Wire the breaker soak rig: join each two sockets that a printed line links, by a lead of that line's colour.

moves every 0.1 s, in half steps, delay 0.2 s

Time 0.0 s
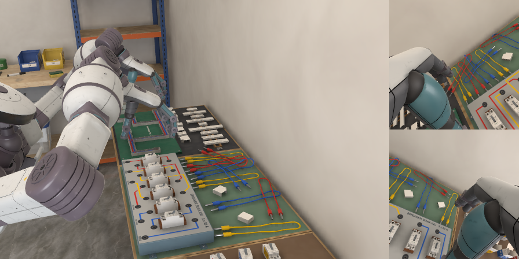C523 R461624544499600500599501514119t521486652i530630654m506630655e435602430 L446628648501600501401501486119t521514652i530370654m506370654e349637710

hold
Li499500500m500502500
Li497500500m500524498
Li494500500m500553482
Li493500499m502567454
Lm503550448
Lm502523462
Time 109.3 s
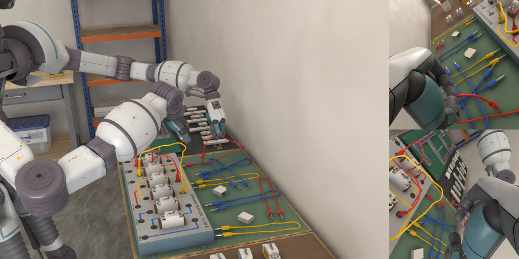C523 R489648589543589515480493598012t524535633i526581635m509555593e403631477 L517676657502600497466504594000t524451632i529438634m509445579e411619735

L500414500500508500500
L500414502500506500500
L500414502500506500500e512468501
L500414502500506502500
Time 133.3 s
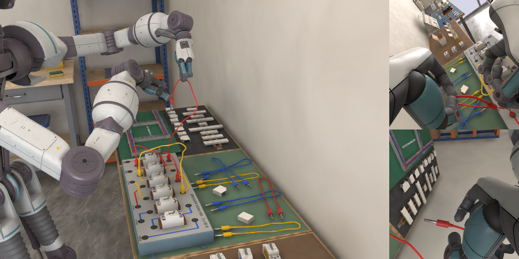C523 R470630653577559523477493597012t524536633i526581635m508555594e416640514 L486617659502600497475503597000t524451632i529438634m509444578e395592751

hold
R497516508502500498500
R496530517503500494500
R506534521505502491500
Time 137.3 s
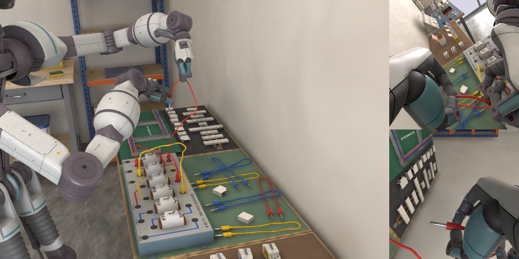C523 R472637658581554524477491597000t523543632i527570635m509555580e413647518 L484617659501600497475503597000t523452631i528434633m509446585e394591752

R459500492 L461498494t500507501i499493501m500500506
R441506488502500498500 L484496500t500502500
R422510484504500496500 L519492504498500502500t500499500i500501500
R407518479507502491500 L551488511i500502500
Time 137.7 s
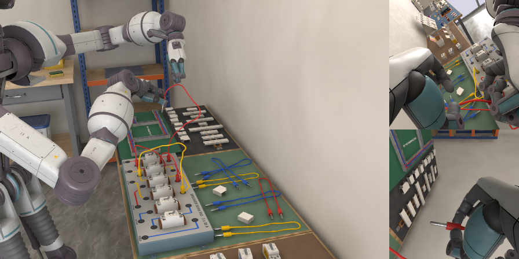C523 R462637656581553525477491597000t523543632i527570635m509555579e409650516 L478617658502600497475503597011t524463633i526420635m509446592e389588754

R403520477509502489500 L570486517e550524473
R400524480509502489500e416576482 L577490525i500501500
R402530480509502487500e406578481 L574494533
R410554483511500487500 L554512535
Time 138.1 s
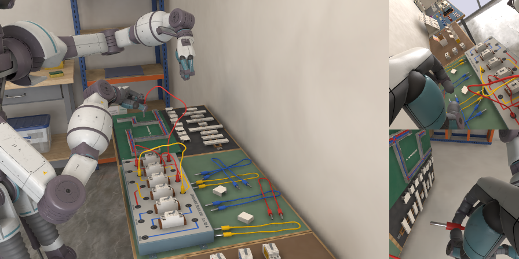C523 R442641651585546527477487596000t523543632i527570635m509555579e394665511 L492614661501600496475504597009t524462633i526421635m509446593e399593749

R428574485511500487500 L533522531502500498500
R455592490507502489500 L514516521
R476604496505502491500 L503508508
R492610499503500494500
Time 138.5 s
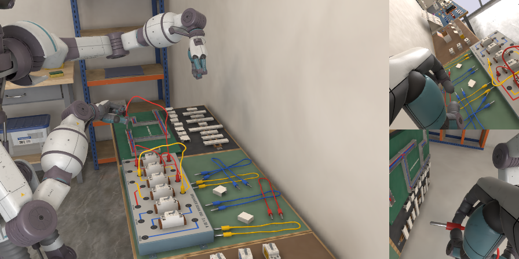C523 R426655649589536529476482595000t523543632i527570635m509555579e370680505 L500617667501600496475504597009t524462633i526421635m509446593e403595747

R498610500
R502594500 L502500500
R500574500
R500544500
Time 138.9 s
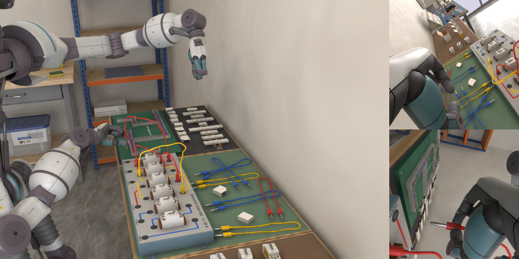C523 R425678649590533530476481595000t523543632i527570635m509555579e353686502 L500617668501600496475504597009t524462633i526421635m509446593e403595747

hold
R500500500
hold
hold
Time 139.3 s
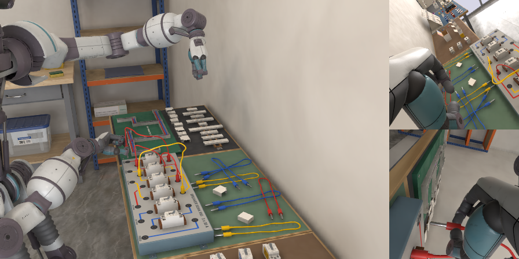C523 R425683649590533530476481595000t523543632i527570635m509555579e350687502 L500617668501600496475504597009t524462633i526421635m509446593e403595747

hold
R500500500
L500500500
hold
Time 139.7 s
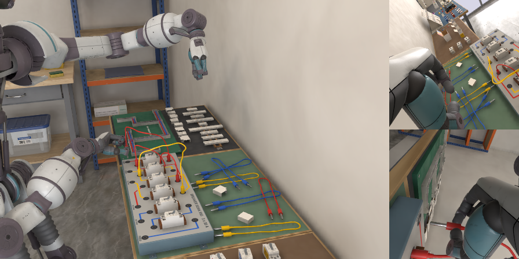C523 R425683649590533530476481595000t523543632i527570635m509555579e350687502 L500617668501600496475504597009t524462633i526421635m509446593e403595747

hold
hold
R500502500
R498508500t505520490m500501499
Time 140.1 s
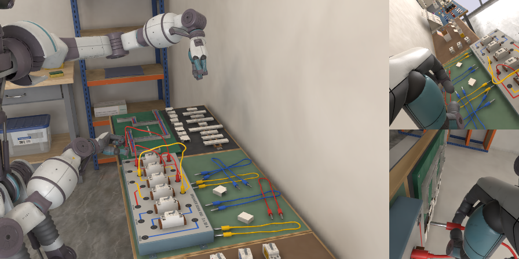C523 R425683648590533530476481595000t523543632i527570635m509555579e350687502 L500617668501600496475504597009t524462633i526421635m509446593e403595747

R498512500
R498512502
R498510502
R498510502
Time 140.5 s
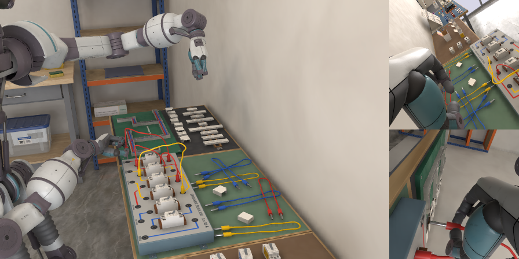C523 R424685649590533530476480595000t524543632i527570635m509556578e348688502 L500617668501600496475504597009t524462633i526421635m509446593e403595747

R500512500
R500512500
R500512500
R500510500
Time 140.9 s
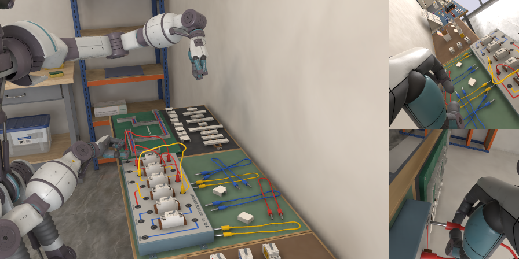C523 R424688649590533530476481595000t524543632i527570635m509556578e347689503 L500617668501600496475504597009t524462633i526421635m509446593e403595747

R500512500498500502500
R500510500
R500506500500500500500
hold
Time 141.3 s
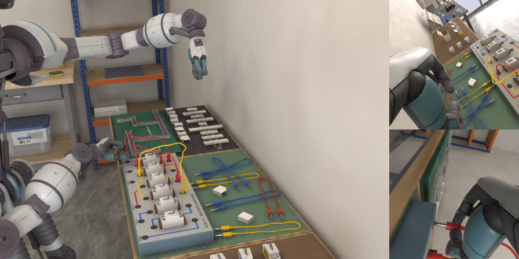C523 R424690649589534530476481595000t524543632i527570635m509556578e346689503 L500617668501600497475504597009t524462633i526421635m509446593e403595747

hold
hold
R500506502497500510500
R500514502494500521500
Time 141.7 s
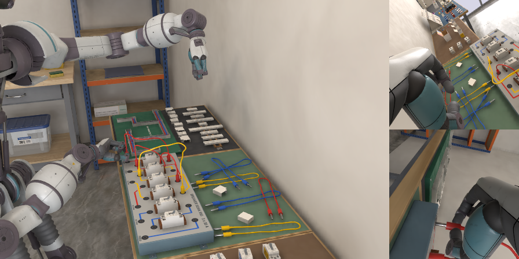C523 R424691649589534530476481595000t524543632i527570635m509556578e346689503 L500617668501600496475504597009t524462633i526421635m509446593e403595747

R502522500496500517500
R500528500
R498530500
R500532500
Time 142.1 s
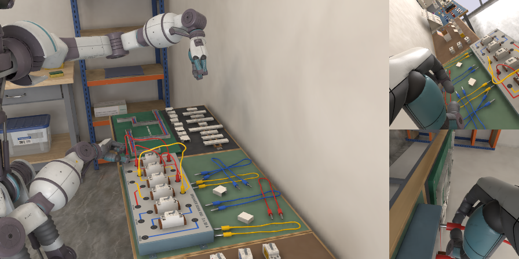C523 R424694649586543529478481596000t523543632i527570635m509556578e351687502 L500617668501600497475504597009t524462633i526421635m509446593e403595747

R500526500
R500524500
R500524500t505520490
R502520500
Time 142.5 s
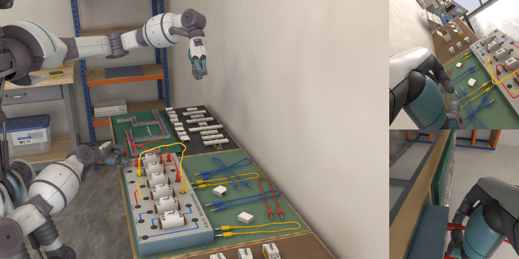C523 R424697649585543529477481595000t521544631i527570635m509556578e349688502 L500617667501600497475504597009t524462633i526421635m509446593e403595747

R502512500
R502504500
R502504500
hold
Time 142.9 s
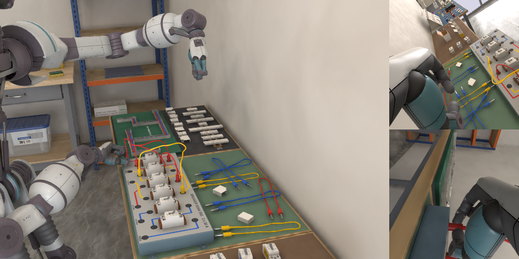C523 R424697649585544529478481596000t521544631i527570635m509556578e350687502 L500617668501600497475504597009t524462633i526421635m509446593e403596747

hold
hold
R500502500t504515493i503484491
R500500500t501505498i501494497
R498500500t500499500i499500500
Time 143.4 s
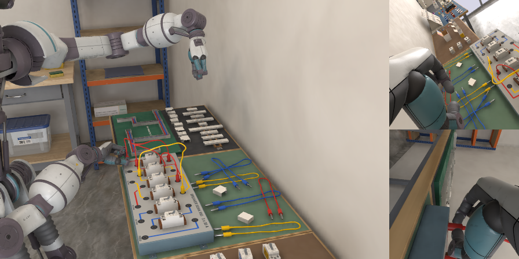C523 R424697649585544529478481596000t521544631i527570635m509556578e350688502 L500617668501600497475504597009t524462633i526421635m509446593e403595747

R496498498i499500500
R494480499i500500499
R490460497t500500499i500500499
R477436494t500498499i499503499
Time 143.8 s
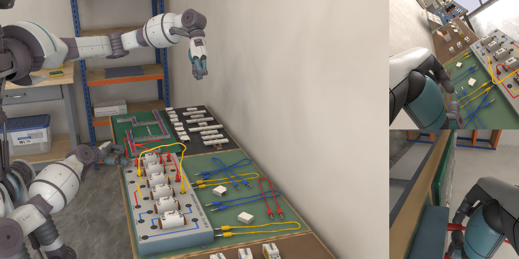C523 R424696649585544528478481596002t521541632i527572636m509556578e350687502 L500617668501600496475504597009t524462633i526421635m509446593e403595747

R467418491t501493500i499509500m500499504
R469404493500500502500t502494501m500499507
R480396496500500504500t502496502m500501509
R490392499497500508500t502499502m500500508e576478521
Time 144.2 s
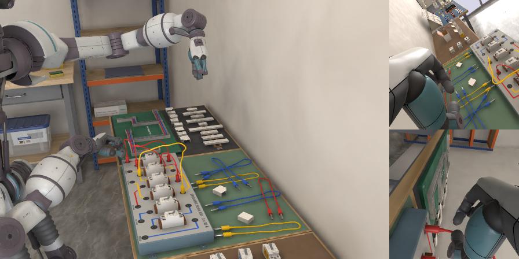C523 R418681647585544529477481596008t521538631i527577635m509555580e354686501 L500617668501600496475504597009t524462633i526421635m509446593e403595747

R498390498495500513500i499501500m499500507 L504504496
R509390493492498521500m499499505 L513516471
R518394482491496529500 L524530441500502500500
R532412459489496533500m500500502 L534540420
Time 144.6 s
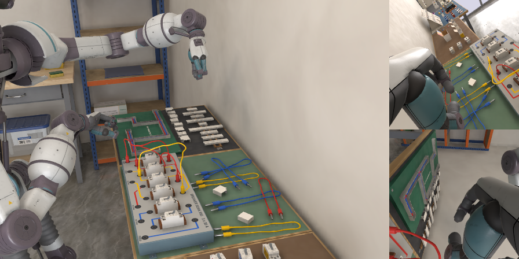C523 R416658647582550528478482596011t524536633i526580635m509555590e373679507 L500617667501600496475504597009t524462633i526421635m509446593e404597745

R548434435489496533500 L537544410500504500500
R556460418492498523500 L537544404500504500500
R559482410493500511500 L537544404500504500500e559530442
R559494408493500509500 L535544406500504498500
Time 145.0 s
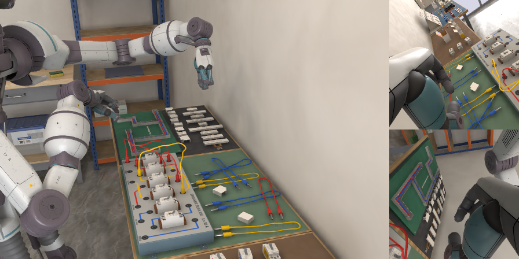C523 R423641636568569526479485597012t524536633i526581635m508554593e391663500 L508626649500600496477504597009t524462633i526421635m509446593e417605734

R561498409493498513500 L533542408500506498500
R563500409494498517500 L535544410
R564500411492498521500 L539544410500504498500
R564500411492498521500 L539544408500506498500
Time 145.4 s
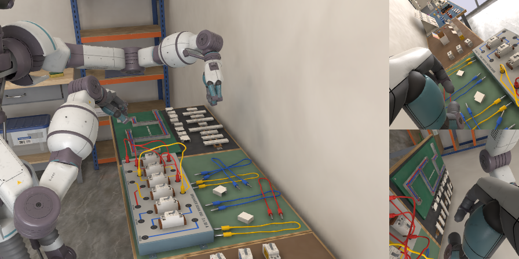C523 R435640616561576522479488597012t524536633i526581635m508554593e390651480 L515636629500600496481504598009t524462633i526421635m509446593e429612720

R561498409492498519500 L537546408500506498500
R559498410492498517500 L535546408500506498500
R559500410493500515500 L535542408500506498500e540514422
R559502410495500513500 L537542408500504498500e540508418
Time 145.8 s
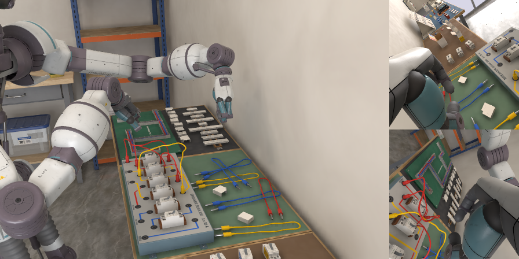C523 R448640596550585519479491597012t524536633i526581635m508554593e388639467 L523646608500600496485504599009t524462633i526421635m509446593e439618703

R559502410497500508500 L537544408500504498500
R559500410 L537546410500504498500
R557502410498500500500 L537546410500504498500
R557502410498500500500 L537544408500504498500
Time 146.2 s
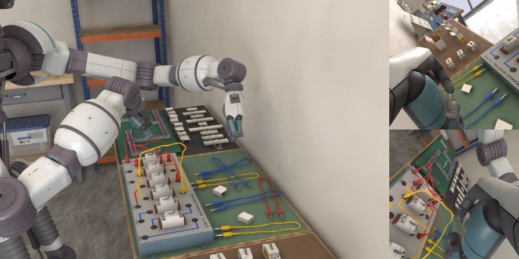C523 R461640576543589517480492598012t524536633i526581635m508554593e384633459 L531655588500600496489504599009t524462633i526421635m509446593e447620683

R557502410 L537544408502504498500
R557502410 L537544410502504498500
R555502410 L539542408500504498500
R557500410 L539544410
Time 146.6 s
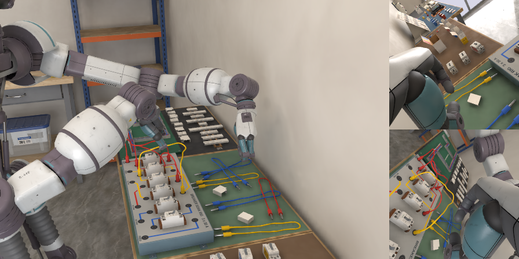C523 R474640556543589516479492598012t524536633i526581635m508554593e380630455 L539665568499600497492503600009t524462633i526421635m509446593e453621659

R554500414 L538542414
R540500436 L530532435500500496500
R526502459498500500500 L520522458
R520500474 L516516474
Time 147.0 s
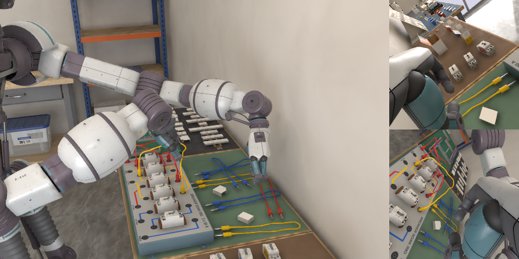C523 R486640537543589516480492598012t524536633i526581635m508554593e380628453 L547674548498600496494504600009t524462633i526421635m509446593e454616632

R520500476 L514516477
R519500470 L515516472
R524502459 L511520471e491454410
R538504436 L504514480502500498500e493472446
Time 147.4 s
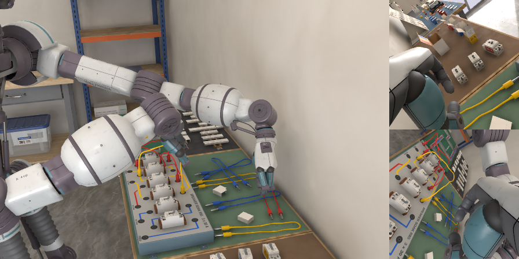C523 R490640530543589516479493598012t524536633i526581635m508554593e381627453 L550678542499600495494504600009t524462633i526421635m509446593e453610616

R543504429
R528500459500500500500
R509500493
hold
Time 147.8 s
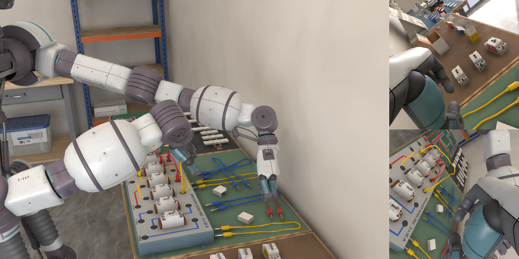C523 R498641517543589516480492598012t524536633i526581635m508555593e383625454 L550681538500600496494504600009t524462633i526421635m509446593e453606609

hold
hold
hold
R500502498 L500502498
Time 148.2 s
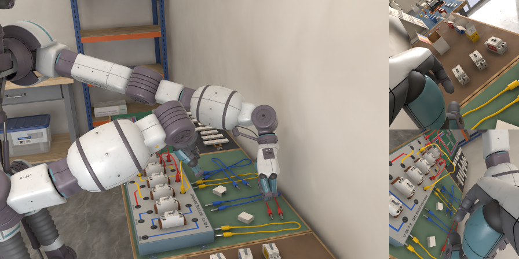C523 R498641517543589516480492598012t524536633i526581635m508555593e384625454 L550681539500600496494504600009t524462633i526421635m509446593e452606609

R500500498
hold
hold
hold
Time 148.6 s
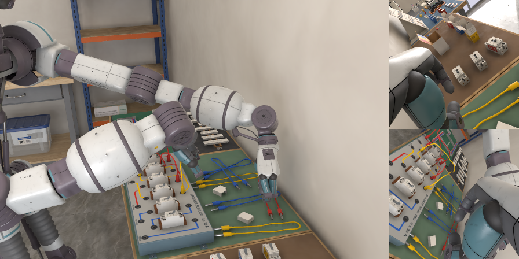C523 R498641517543589516480492598012t524536633i526581635m508555593e383625454 L550681538500600496494504600009t524462633i526421635m509446593e452606609

L498522496501502492500
L493544495500506482500
L489560495500508476500
L491552493499510470500
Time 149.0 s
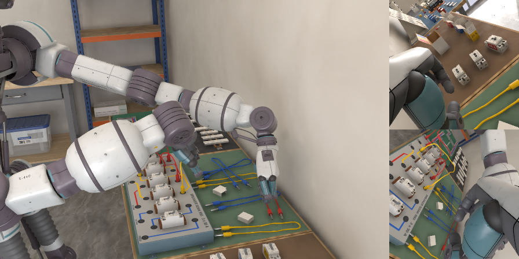C523 R498641517543589516480492598012t524536633i526581635m508555593e383625454 L550686538506600497496503600009t524462633i526421635m509446593e452614617

L487552491499510468500
L485558491499510470500
L489560491500508478500
L495558492499504488500
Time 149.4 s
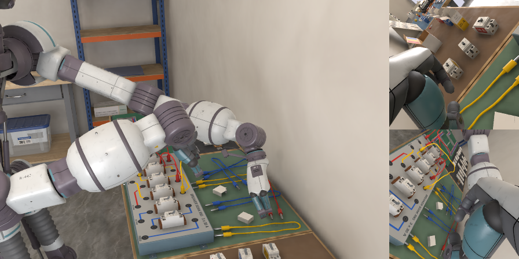C523 R498641517543589516480493598012t524536633i526581635m508555593e383625454 L549697536528596496504503600009t524462633i526421635m509446593e449629630

L497554494499502494500
L498548498500500498500
L500532500
L500522500
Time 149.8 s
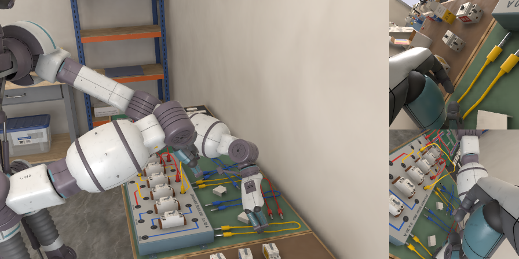C523 R498641517543589516480492598012t524536633i526581635m508555593e383625454 L548709535534594495506503600009t524462633i526421635m509446593e446635628

L500512500
hold
hold
L500506500
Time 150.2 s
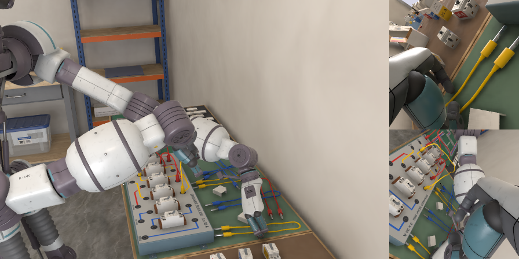C523 R498641517543589516480493598012t524536633i526581635m508555593e383625454 L548711535534594495506503600009t524462633i526421635m509446593e446635626

hold
Lt500498500i500502500
L500504502t500496500i501505500
hold
Lt500496500
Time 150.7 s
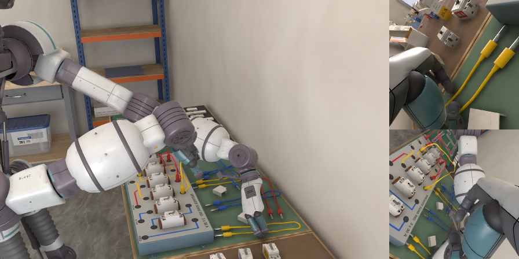C523 R498641517543589516480492598012t524536633i526581635m508555593e383625454 L548711535534594495506503600008t524462633i526422635m509446593e446635626

L500504502t500496500i500505501
hold
Lt500497500i500505501
Lt500497500i501506500
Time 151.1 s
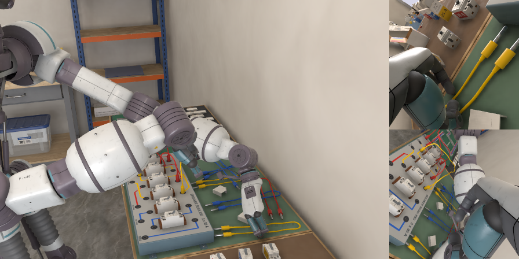C523 R498641517543589516480492598012t524536633i526581635m508555593e383625454 L548711534534594494506504600002t524458634i527426635m509446593e446635626

Lt500496500
Li501506499
Lt500496500
Lt500496500
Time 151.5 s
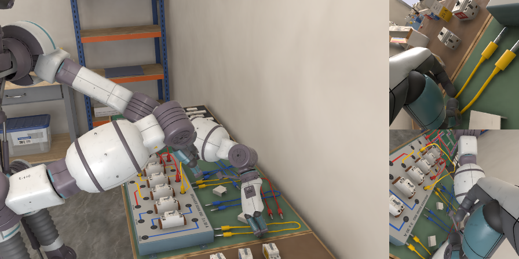C523 R498641517543589516480492598012t524536633i526581635m508555593e383625454 L548711534534594494506504600000t524454634i527431636m509446593e446635626

Lt500496500i500505500
Lt500495500
Lt500495499i501505499
Lt500494499
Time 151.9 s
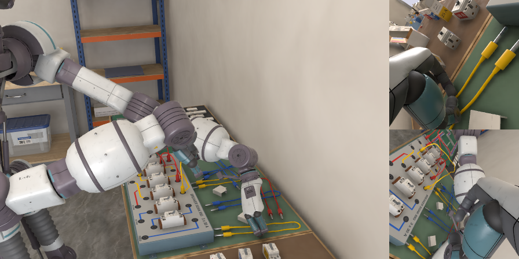C523 R498641517543589516480492598012t524536633i526581635m508555593e383625454 L548711534534594494506504600000t524450634i528434636m509446593e446635626

Lt501492495i501508496m500500499
L503502506t503484490i503516490m500501496e505494508
L503488506t504477484i505523484
L500466504m500500496
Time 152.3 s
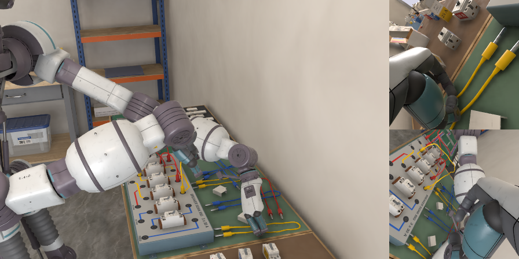C523 R498641517543589516480492598012t524536633i526581635m508555593e383625454 L548710534534594495506504600000t524449635i527434636m509446592e446634627

L498440498t504479486i504521486m500500496
L494422499t503482488i504517488m500500496
L486412497t502486491i502514491m500500496
L480410500500500502500t502487492i503513492m500500496
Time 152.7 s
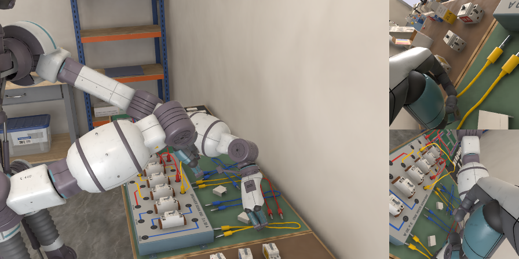C523 R498640517543589516480493598012t524536633i526581635m508555593e383625454 L548701535534594495506503600000t524449635i528434637m509446587e449632634

L478408500499498506500t503484490i503515490m500500496e516470543
L478406500499494508500t502482488i502517488m500500496e518464536
L476406500499490512500t503480487i504519487e515462529
L474408503498488516500t504478485i505521485m500499498e514464523
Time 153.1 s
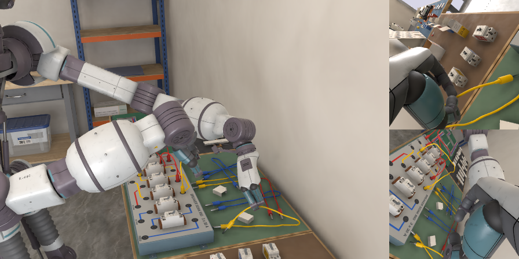C523 R498641517543589516480492598012t524536633i526581635m508555593e383625454 L544681535533594495504504600000t524449635i528434636m509446582e452626644

L474408503498488518500t504476483i505523483m500499498e514464519
L474410505498486518500m500498498e514462517
L475408507498486518500m500499499
L475404509498486518500
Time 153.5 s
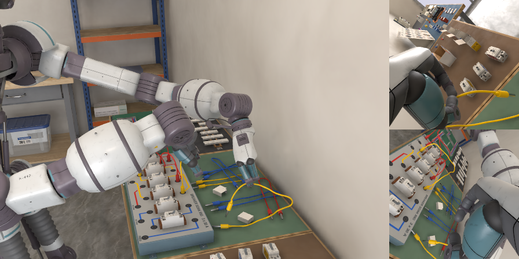C523 R498641517543589516480492598012t524536633i526581635m508555593e383625454 L538660535523597497495505600000t524449635i528434636m509445579e455618649

L473410513500486520500
R504514504 L475416515500486518500
R514540515 L478424516499488514500
R523570526 L482440518499492512500
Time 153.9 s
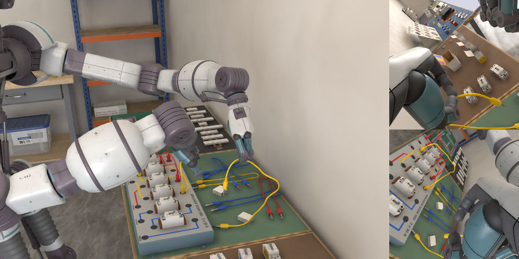C523 R498641517543589516480492598012t524536633i526581635m508555593e384625454 L532640538510599497483504598000t524449635i528434636m509444578e457610652

R529588533e515532529 L486452518499494508500t504478486i505520486
R534590537e517530532 L487454513499496506500t503482488i504517488m500500499e506476518
R534592537e520534538 L485454514501496506500t502486491i503514491
R532596535e518536542 L485454514t502488492i502512492
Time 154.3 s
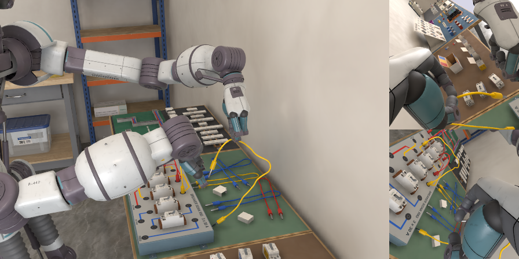C523 R504656522543589516480492598012t524536633i526581635m508555593e387632460 L527627542503600497477504597000t524449635i528434636m509444578e458605656

R530598535e518534544 L485456514
R530588535 L485456512m500500501
R525574530 L487464511i495509494
R516554521 L491476509500500502500t503489494i496508495
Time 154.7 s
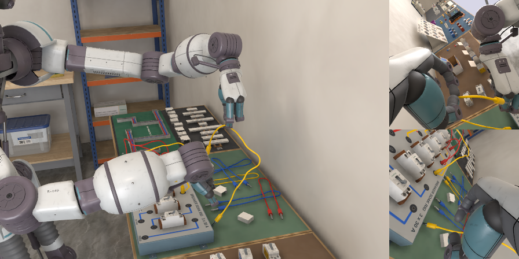C523 R511677530543589516480492598012t524536633i526581635m508555593e392639470 L524617545502600497475503597000t524447633i535438634m509444577e458600659

R509524509 Lt504486493i496510494
R502506502 L498496500t506484491i499514490
Lt505502501i500499500m500501505
Lm500502509
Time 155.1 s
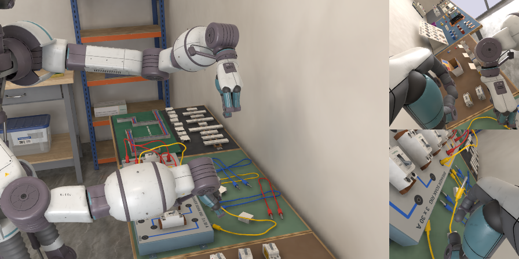C523 R515686534543589516480493598012t524536633i526581635m508555593e393641474 L522613546501600497475503597000t519447632i528436635m509444578e458599660

Li499498500m500501510
Lt505488493i502512492m500499500
R500498502 L502500502i502512493m500500496
Lt503491495i502508495m500500496
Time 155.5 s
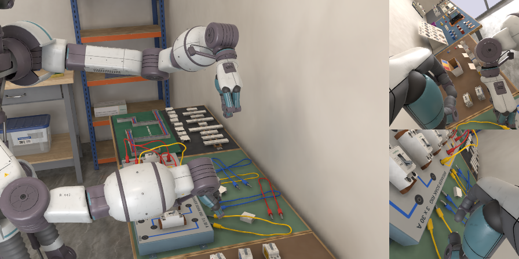C523 R514686534543589516480493598012t524536633i526581635m508555593e393641474 L522613546501600497475503597000t522449633i528434636m509446588e458599660

Lt502499499i498501499m500500496
Lt501502500i496497500m500500496
Lm500500499
Li500500499m500500502
